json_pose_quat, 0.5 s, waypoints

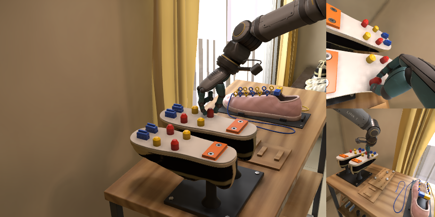R 542 21 176, 0 0 -100, 70 71 0, 7, tips 13 26 103, 13 55 105, 6 38 52. Base. Camera 142 851 612, 50 -76 -42, -85 -53 -6
{"arm": {"position": [0.542, 0.021, 0.176], "rotation": [0.001, 0.380, 0.925, 0.000], "gripper": 0.007, "thumb": [0.013, 0.026, 0.103], "index": [0.013, 0.055, 0.105], "middle": [0.006, 0.038, 0.052]}, "base": [0.000, 0.000, 0.000]}

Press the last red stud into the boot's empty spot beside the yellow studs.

{"arm": {"position": [0.543, 0.022, 0.210], "rotation": [0.000, 0.379, 0.925, -0.001], "gripper": 0.013, "thumb": [0.013, 0.022, 0.103], "index": [0.013, 0.058, 0.105], "middle": [0.006, 0.038, 0.054]}}
